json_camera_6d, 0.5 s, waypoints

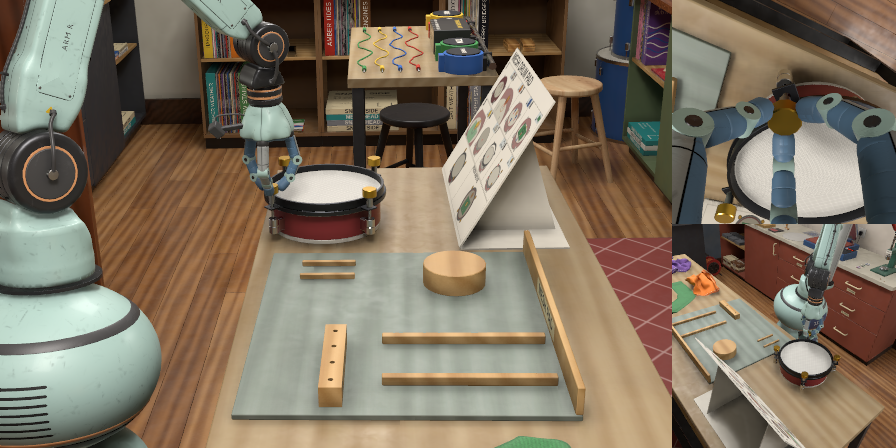R -114 -69 1697, 4 92 38, 15 -39 91, 19, tips 0 -17 146, 16 9 146, -15 9 146. Base. Camera 1538, -3 -92 -38
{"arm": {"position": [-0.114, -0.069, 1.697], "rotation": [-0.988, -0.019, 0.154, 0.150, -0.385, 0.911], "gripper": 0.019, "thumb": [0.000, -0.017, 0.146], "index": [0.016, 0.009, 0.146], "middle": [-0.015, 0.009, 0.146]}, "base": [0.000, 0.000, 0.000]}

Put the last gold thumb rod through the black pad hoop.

{"arm": {"position": [-0.114, -0.068, 1.697], "rotation": [-0.988, -0.019, 0.154, 0.150, -0.385, 0.911], "gripper": 0.005, "thumb": [0.000, -0.003, 0.139], "index": [-0.001, 0.000, 0.136], "middle": [0.002, -0.001, 0.136]}, "base": [0.000, 0.000, 0.000]}
